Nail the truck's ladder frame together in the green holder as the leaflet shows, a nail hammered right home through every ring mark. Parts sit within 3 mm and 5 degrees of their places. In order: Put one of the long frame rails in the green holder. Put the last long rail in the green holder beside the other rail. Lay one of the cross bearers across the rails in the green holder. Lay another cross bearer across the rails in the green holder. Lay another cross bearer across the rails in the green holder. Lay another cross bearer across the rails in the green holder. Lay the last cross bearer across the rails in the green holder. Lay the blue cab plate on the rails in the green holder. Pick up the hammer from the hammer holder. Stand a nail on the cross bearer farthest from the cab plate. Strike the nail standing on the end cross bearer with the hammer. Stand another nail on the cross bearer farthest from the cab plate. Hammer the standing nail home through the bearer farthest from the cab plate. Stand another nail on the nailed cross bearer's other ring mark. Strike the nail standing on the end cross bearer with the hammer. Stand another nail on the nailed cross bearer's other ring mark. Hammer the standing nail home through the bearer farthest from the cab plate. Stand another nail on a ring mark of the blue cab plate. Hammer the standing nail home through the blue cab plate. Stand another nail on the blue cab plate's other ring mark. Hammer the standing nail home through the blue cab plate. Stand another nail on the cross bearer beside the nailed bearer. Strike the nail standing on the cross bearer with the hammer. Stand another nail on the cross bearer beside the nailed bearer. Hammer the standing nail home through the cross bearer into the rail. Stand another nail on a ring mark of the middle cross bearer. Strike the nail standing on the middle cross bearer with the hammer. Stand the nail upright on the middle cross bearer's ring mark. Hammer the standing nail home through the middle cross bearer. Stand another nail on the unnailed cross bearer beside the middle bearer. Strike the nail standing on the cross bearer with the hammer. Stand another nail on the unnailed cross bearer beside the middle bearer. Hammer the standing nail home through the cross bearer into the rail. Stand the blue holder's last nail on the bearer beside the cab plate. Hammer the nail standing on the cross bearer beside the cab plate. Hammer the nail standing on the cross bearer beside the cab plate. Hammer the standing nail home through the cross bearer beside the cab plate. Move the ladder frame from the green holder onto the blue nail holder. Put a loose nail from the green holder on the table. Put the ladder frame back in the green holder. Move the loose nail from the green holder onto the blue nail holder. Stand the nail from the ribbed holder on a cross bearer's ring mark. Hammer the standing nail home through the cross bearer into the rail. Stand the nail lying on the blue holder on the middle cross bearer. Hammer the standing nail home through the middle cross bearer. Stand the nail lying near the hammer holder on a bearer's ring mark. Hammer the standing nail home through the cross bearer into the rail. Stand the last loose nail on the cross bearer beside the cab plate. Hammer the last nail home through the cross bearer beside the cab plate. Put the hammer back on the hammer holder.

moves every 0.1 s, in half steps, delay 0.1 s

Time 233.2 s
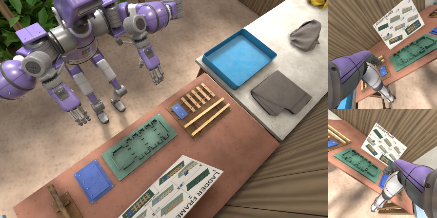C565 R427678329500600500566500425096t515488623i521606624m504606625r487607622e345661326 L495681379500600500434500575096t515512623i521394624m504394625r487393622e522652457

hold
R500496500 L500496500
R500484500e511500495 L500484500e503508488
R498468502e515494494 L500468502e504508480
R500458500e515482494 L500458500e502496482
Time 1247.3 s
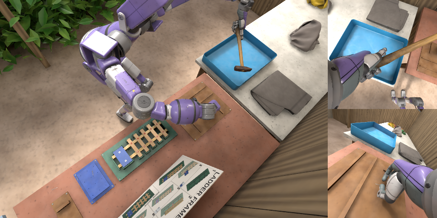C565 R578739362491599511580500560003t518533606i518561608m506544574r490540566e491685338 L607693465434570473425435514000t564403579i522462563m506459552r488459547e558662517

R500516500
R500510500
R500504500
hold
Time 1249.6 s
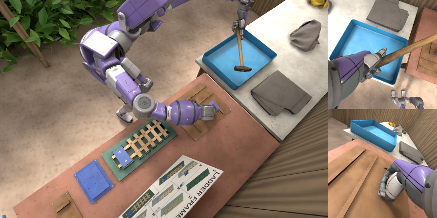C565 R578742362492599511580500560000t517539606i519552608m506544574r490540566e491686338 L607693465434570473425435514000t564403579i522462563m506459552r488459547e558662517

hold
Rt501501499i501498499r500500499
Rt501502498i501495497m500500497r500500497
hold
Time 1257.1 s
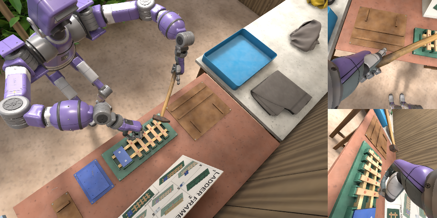C565 R484717309517582446595500530000t517540606i519551608m507544567r490542560e380663318 L520716399430570487429435528000t564403579i522462563m506459552r488459547e489669471

R515496473463500490500 L495526471
R513496473463498488500 L496514481
R513496473463498488500 L499504494
R513496473463500488500
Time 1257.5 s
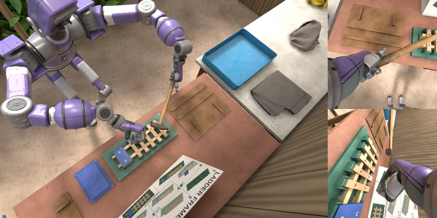C565 R487716303524563426595500531000t517540606i519551608m507544567r490542560e382666317 L519721394430570487429435528000t564403579i522462563m506459552r488459547e490671468

R513496475465500490500
R510496481473500491500
R508498485481500494500
R505500492490500497500
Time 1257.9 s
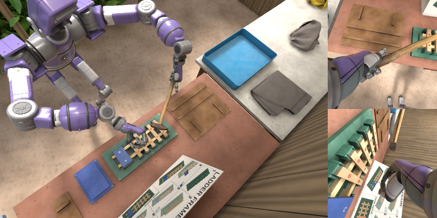C565 R490714298528543414595500531000t517540606i519551608m507544567r490542560e383671317 L519721394430571487429435528000t564403579i522462563m506459552r488459547e490671468

R500500498
hold
L500498500496502502500
hold
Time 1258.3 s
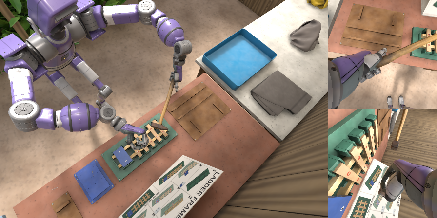C565 R490714297528541413595500531000t517540606i519551608m507544567r490542560e383672317 L519721394430570487429435528000t564403579i522462563m506459552r488459547e490671468

hold
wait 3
R502498500
hold
hold
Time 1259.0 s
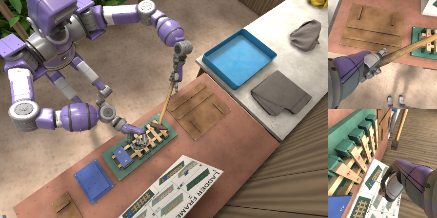C565 R491714297528541413595500531000t517540606i519551608m507544567r490542560e384672317 L519721394430570488430435528000t564403579i522462563m506459552r488459547e490671468

hold
R502504520496492498500 L515506496496498500500
R504508541491484493500 L527514493498498498500
R506512557487478491500e492518495 L521512496
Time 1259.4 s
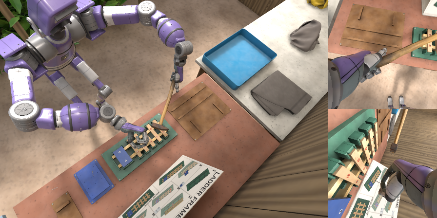C565 R491715301534537414593499536000t517540606i519551608m507544567r490542560e383673317 L522723394430571488429435527000t564403579i522462563m506459552r488459547e490672465

R507514567487474489500 L506504499
R506512573485472488500
R508516575485470488500
R510516572485470488500
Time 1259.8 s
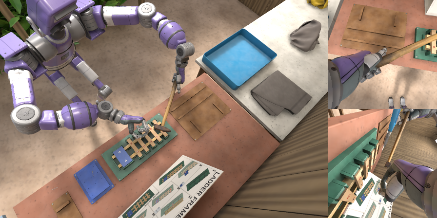C565 R493717316554525419584496554000t517540606i519551608m507544567r490542560e382679316 L522724394431571488429435527000t564403579i522462563m506459552r488459547e490672464

R513518566485474488500t500503499e506534503
R521522547489482491500i501497498
R531530530494488495500m500500499r500500499
R531532513i500498499m500501500
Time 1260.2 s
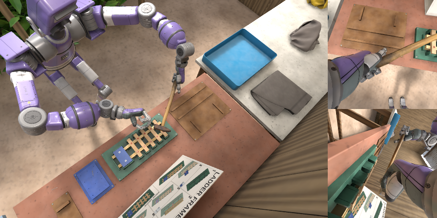C565 R498721327566515427575496566000t517540606i520551608m507544567r490542560e385687318 L522724394431571488429435527000t564403579i522462563m506459552r488459547e490672464

R522528504r500499500
R510516501m500500501r500500501
hold
hold
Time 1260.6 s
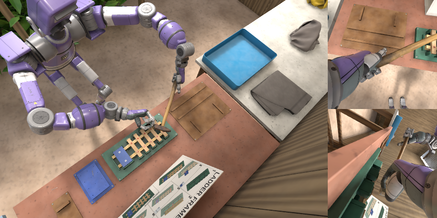C565 R501725328567515427574496567000t517540606i519551608m507544568r490542560e387690319 L522724394431571488429435527000t564403579i522462563m506459552r488459547e490672464

hold
R500500498
hold
R500504498
R500508500
R500512502
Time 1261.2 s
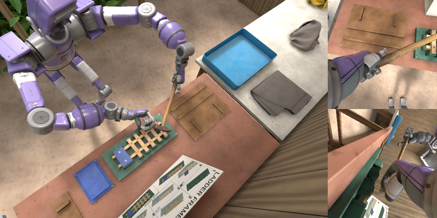C565 R502726328567515427574496567000t517540606i519551608m507544568r490542560e387691319 L522724394431571488429435527000t564403579i522462563m506459552r488459547e490672464

R500514502
R500514500
R500512500
R500508500
